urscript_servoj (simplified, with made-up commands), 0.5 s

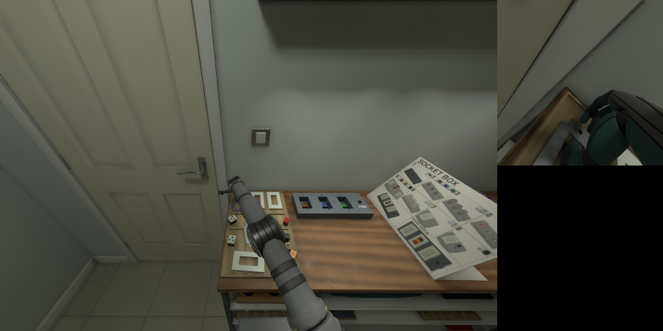R joints -28 69 -15 41 -6 38 35, 684 216 11, 0 0 -100, 100 -8 0, 15, tips 14 20 91, 14 59 91, 5 37 63. Torso joints 536. Base. Camera 29 159 677, 82 0 -57, 0 -100 0
servoj([-0.4855, 1.2097, -0.2649, 0.7151, -0.1035, 0.6642, 0.6030])
rq_move(207)
set_thumb([0.014, 0.020, 0.091])
set_index([0.014, 0.059, 0.091])
set_middle([0.005, 0.037, 0.063])
set_torso([0.536])
set_base([0.000, 0.000, 0.0000])

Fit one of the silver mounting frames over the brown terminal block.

servoj([-0.4869, 1.2149, -0.2665, 0.7308, -0.1065, 0.6351, 0.6025])
rq_move(220)
set_thumb([0.014, 0.024, 0.091])
set_index([0.014, 0.055, 0.092])
